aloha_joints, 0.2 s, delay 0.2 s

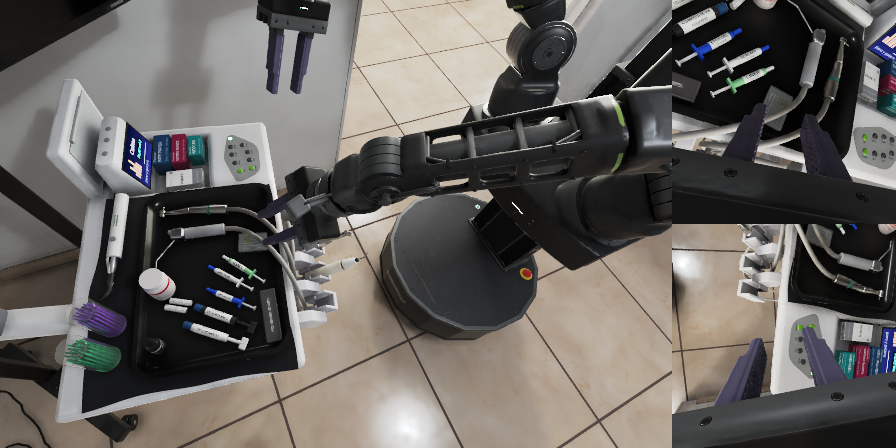R joints 30 24 31 80 -16 64 -102, 612 -268 954, 28 27 -92, 93 15 33, 40. L joints -19 49 0 77 -18 24 26, 721 -50 848, 53 -33 -78, -12 -94 31, 38. Torso joints 437. Camera 767 231 1364, -27 -41 -87, -91 40 10
[-0.330, 0.852, -0.006, 1.342, -0.318, 0.417, 0.449, 0.35, 0.515, 0.410, 0.538, 1.391, -0.281, 1.114, -1.772, 0.36, 0.437]

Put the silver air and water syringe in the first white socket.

[-0.673, 1.042, -0.402, 1.293, -0.459, 0.197, 0.716, 0.35, 0.516, 0.411, 0.538, 1.390, -0.281, 1.114, -1.773, 0.36, 0.437]
